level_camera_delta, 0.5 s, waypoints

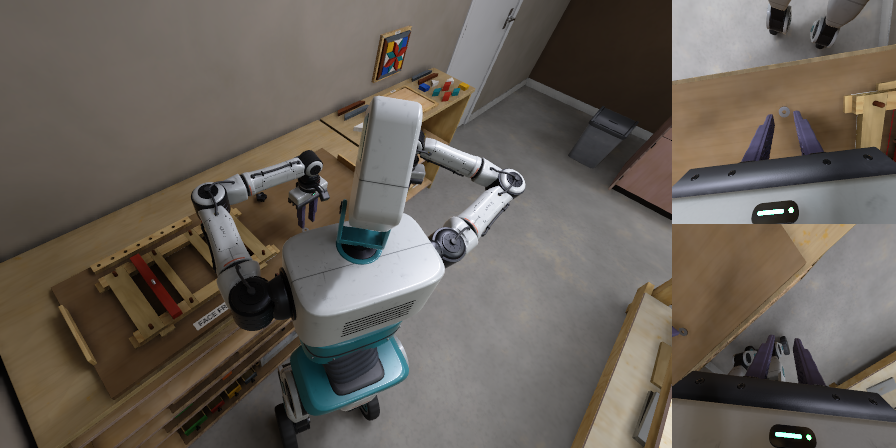R 287 828 821, 0 100 0, 100 0 -6, 35. L -7 909 781, 0 100 0, -71 0 -70, 37. Base. Camera 984, 8 76 65, 99 -11 0

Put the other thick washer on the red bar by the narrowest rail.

R500500500 L499543500500500500500 B500500500
